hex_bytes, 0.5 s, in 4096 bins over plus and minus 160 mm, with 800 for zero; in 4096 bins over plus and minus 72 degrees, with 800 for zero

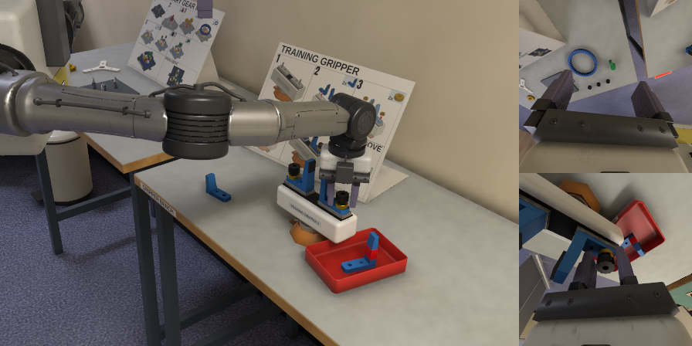R 173 614 1001, 0 100 0, 99 0 -16, 33. L -140 404 1626, 0 100 0, 6 0 -100, 94. Base. Camera 745, 1 49 87, 100 -2 0

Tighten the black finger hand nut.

7FC7FF7FC7FD805219A69800800800800800800000800800800
